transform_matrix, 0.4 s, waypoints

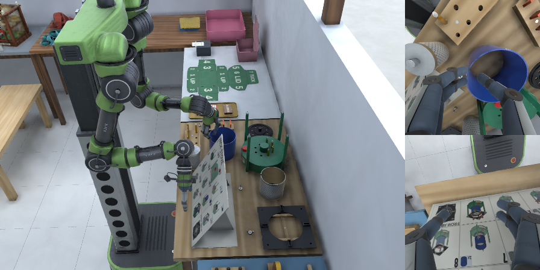R 270 -289 139, 0 0 -100, 9 100 0, 87, tips 0 -53 146, 12 52 147, -12 52 147. L 395 108 149, 1 2 -100, 77 63 2, 16, tips 0 17 146, 12 -16 147, -12 -16 147. Base. Camera 355 -1271 1327, 0 76 -65, 100 -3 -4
right matrix: -0.996 0.088 -0.001 0.270 0.088 0.996 -0.001 -0.289 0.001 -0.001 -1.000 0.139; gripper: 0.087; thumb: 0.000 -0.053 0.146; index: 0.012 0.052 0.147; middle: -0.012 0.052 0.147
left matrix: -0.634 0.773 0.013 0.395 0.773 0.634 0.023 0.108 0.009 0.025 -1.000 0.149; gripper: 0.016; thumb: 0.000 0.017 0.146; index: 0.012 -0.016 0.147; middle: -0.012 -0.016 0.147
base: 0.000 0.000 0.000

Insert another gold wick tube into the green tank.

right matrix: -0.996 0.088 0.000 0.269 0.088 0.996 -0.002 -0.289 0.000 -0.002 -1.000 0.139; gripper: 0.088
left matrix: -0.530 0.848 0.000 0.267 0.848 0.530 -0.002 0.137 -0.001 -0.001 -1.000 0.119; thumb: 0.000 0.016 0.146
